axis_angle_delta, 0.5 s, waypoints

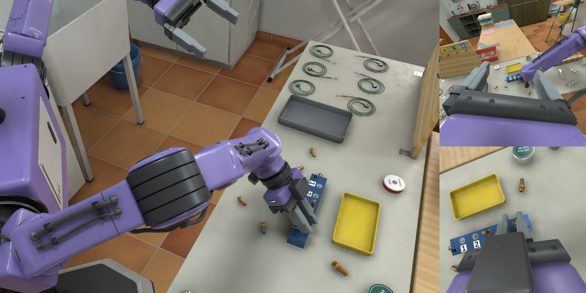R 627 -209 51, 42 -53 -74, -78 -63 0, 19. L 493 58 393, 61 -72 -32, -79 -52 -32, 94. Camera 293 -603 786, 21 66 -72, 96 -29 1

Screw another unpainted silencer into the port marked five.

right position: -0.3 0.0 0.1; rotation: 0.38 -0.06 0.92 1.5; gripper: 1.7
left position: 0.0 0.4 0.0; rotation: -0.42 0.05 0.91 0.3
